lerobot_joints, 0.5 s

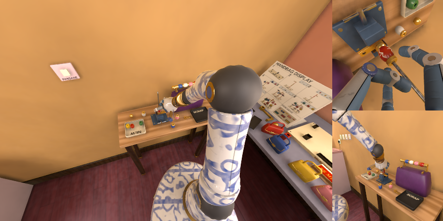R joints -8 19 -3 122 74 36 -117, 523 180 107, 35 58 -74, 36 64 68, 43, tips 0 28 102, 26 15 147, -26 15 146. Torso joints 453. Camera 18 150 674, 66 -1 -76, -1 -100 0
{"j1.pos": -7.7, "j2.pos": 19.2, "j3.pos": -2.9, "j4.pos": 121.6, "j5.pos": 74.5, "j6.pos": 35.6, "j7.pos": -117.4, "grip.pos": 30, "thumb_x.pos": 0.0, "thumb_y.pos": 28.3, "thumb_z.pos": 101.7, "index_x.pos": 26.2, "index_y.pos": 15.1, "index_z.pos": 147.1, "middle_x.pos": -26.1, "middle_y.pos": 15.1, "middle_z.pos": 146.4, "t1.pos": 453.0}

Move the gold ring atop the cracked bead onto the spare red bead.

{"j1.pos": -7.7, "j2.pos": 19.2, "j3.pos": -2.8, "j4.pos": 121.6, "j5.pos": 74.9, "j6.pos": 35.5, "j7.pos": -117.8, "grip.pos": 26, "thumb_x.pos": 0.0, "thumb_y.pos": 28.1, "thumb_z.pos": 102.5, "index_x.pos": 22.2, "index_y.pos": 13.1, "index_z.pos": 148.1, "middle_x.pos": -21.8, "middle_y.pos": 12.9, "middle_z.pos": 147.6, "t1.pos": 453.0}
